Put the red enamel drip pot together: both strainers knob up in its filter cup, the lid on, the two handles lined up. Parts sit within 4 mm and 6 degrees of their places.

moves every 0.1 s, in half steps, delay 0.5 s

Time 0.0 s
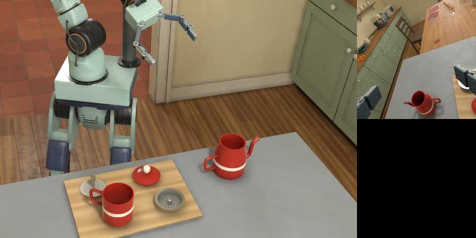C536 R505667562564544437424529443138e388622654

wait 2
R500502497499500501500
R498504490497502506500
R498506484497504509500
R498508479495506511500e534486510
R498514473493506516500e546482513
R498518468495506517500e553480508
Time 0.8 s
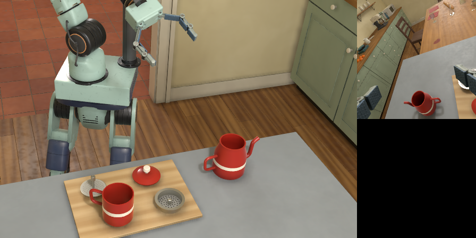C536 R505668562564544437423529442138e388622654

R496522461495508520500e558478502
R493528458495508523500e565478498
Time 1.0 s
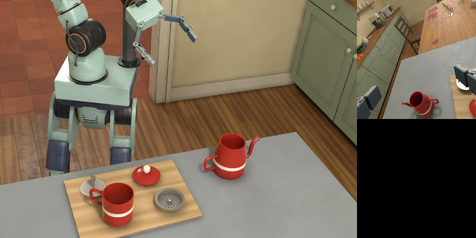C536 R505668560562545436422526443138e390621654

R491534454497508527500e571478492
R490542447499508527500e574480482
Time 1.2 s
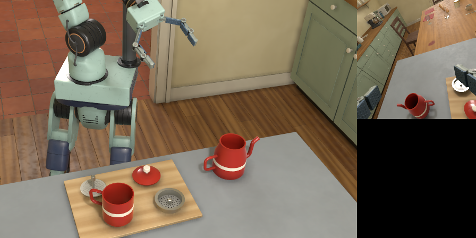C536 R505670557558547433419520444138e395619655

R487548444501508525500e574482471
R483556440504508528500e575484461
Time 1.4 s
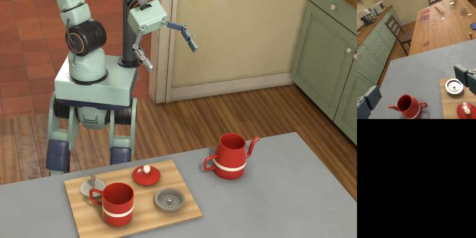C536 R504672553552550431417513447138e401617655

R478562438507508528500e572486450
R474568437508506527500e565490440
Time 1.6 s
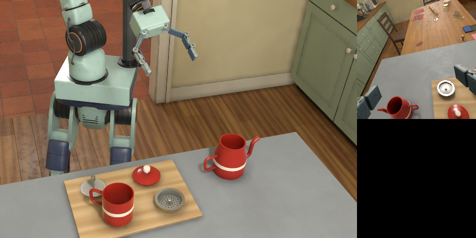C536 R503676548545554429414504449138e409615654

R470572439511506524500e554494430
R467576442513506521500e544500421
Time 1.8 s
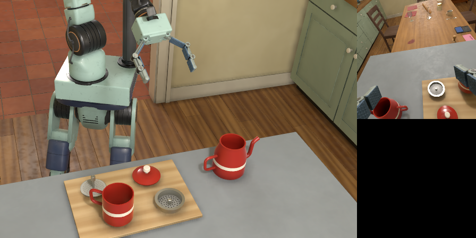C536 R502682540535559428413493452138e417613651

R464578445516506518500
R460578446519504515500e520510412
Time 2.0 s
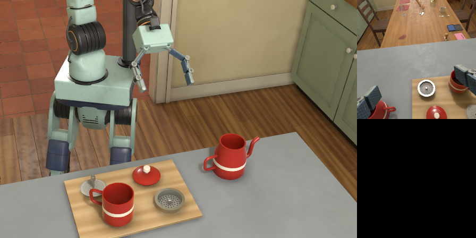C536 R500687535528564428412487454138e425611646

R459576450519504509500e506514409
R455572455519504506500e492516413
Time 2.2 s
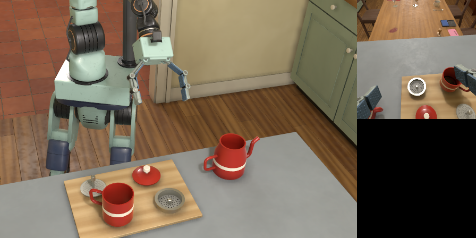C536 R497695529521569431413481455138e431610638

R456566459519504504500e480520416
R458560463518504498500e471524420
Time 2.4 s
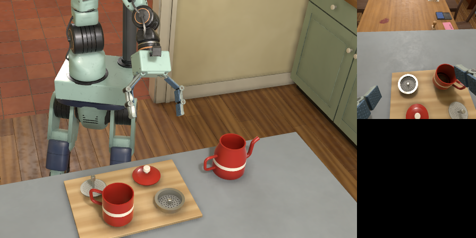C536 R493704522514574435413477456138e435611629

R459554464517504497500e462526429
R461546469514504494500e457526438
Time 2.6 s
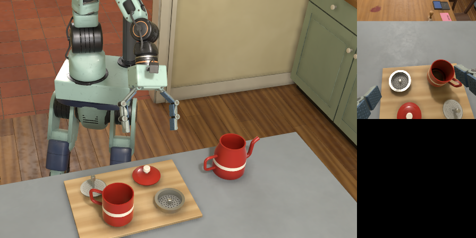C536 R489712517510580440414477455138e436612619

R462540473513504493500e450528445
R464530474511504491500e450526453
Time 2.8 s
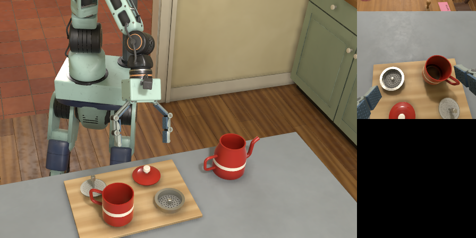C536 R484720512508584446413479455138e434614610

R470524477511504491500e454524462
R472518480508504491500e457524470
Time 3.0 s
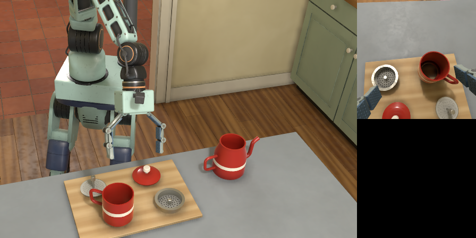C536 R480726508508587452412483455138e430617602

R474514481505504491500e458522477
R478510485504502493500e466518484
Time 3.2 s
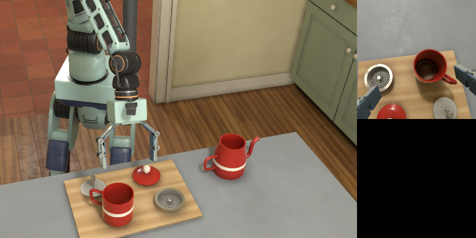C536 R475730505510589456411488455138e424620595

R486506489503502494500e474512489
R490504493501502496500e481508494
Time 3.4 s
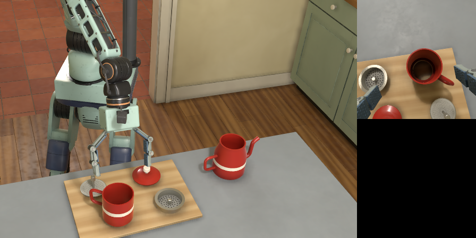C536 R472733503512591459410493456138e419623591

R493502496
hold
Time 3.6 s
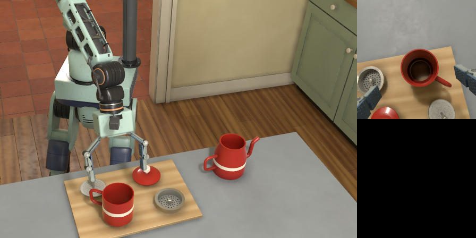C536 R468735500515591462409497458138e415625589

hold
R501502499
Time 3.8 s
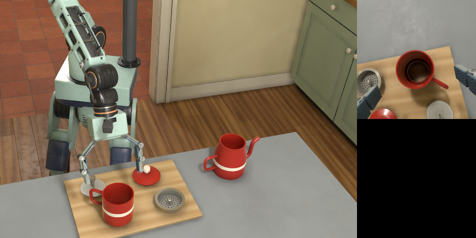C536 R467735499516591463409499458138e412627587

R510516493
R521532484
